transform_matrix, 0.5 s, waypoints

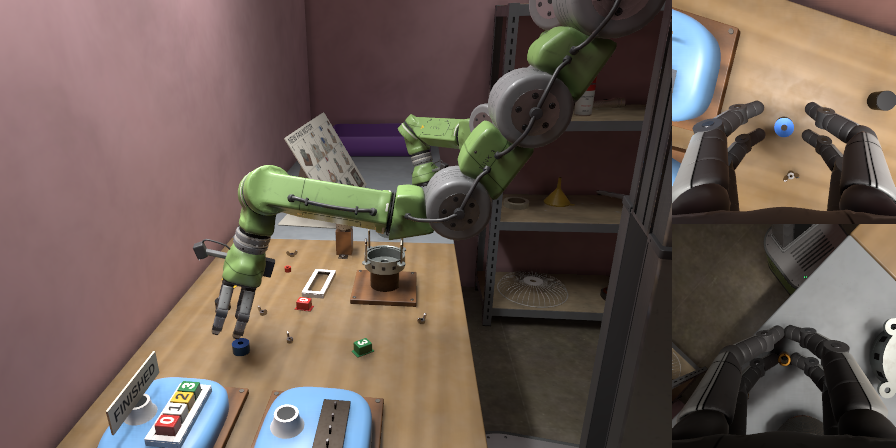R 348 -443 24, -32 23 -92, 59 81 0, 0, tips 18 -7 147, 18 8 147, -18 14 147, -18 -14 147. L 639 295 70, 32 13 -94, 39 -92 0, 45, tips 18 31 147, 18 -30 147, -18 -30 147, -18 31 147. Base. Camera 214 987 563, 28 -89 -37, -96 -28 -4
right matrix: -0.739 0.593 -0.319 0.348 0.546 0.805 0.230 -0.443 0.394 -0.004 -0.919 0.024; gripper: 0.000; thumb: 0.018 -0.007 0.147; index: 0.018 0.008 0.147; middle: -0.018 0.014 0.147; ring: -0.018 -0.014 0.147
left matrix: 0.863 0.394 0.317 0.639 0.371 -0.919 0.132 0.295 0.344 0.004 -0.939 0.070; gripper: 0.045; thumb: 0.018 0.031 0.147; index: 0.018 -0.030 0.147; middle: -0.018 -0.030 0.147; ring: -0.018 0.031 0.147
base: 0.000 0.000 0.000

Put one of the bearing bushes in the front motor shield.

right matrix: -0.741 0.592 -0.317 0.356 0.546 0.806 0.229 -0.377 0.391 -0.004 -0.920 0.063; thumb: 0.018 -0.005 0.145; index: 0.018 0.004 0.145; middle: -0.018 0.007 0.145; ring: -0.018 -0.007 0.145
left matrix: 0.867 0.389 0.312 0.639 0.366 -0.921 0.132 0.295 0.339 -0.001 -0.941 0.071; gripper: 0.046; index: 0.018 -0.031 0.147; middle: -0.018 -0.031 0.147
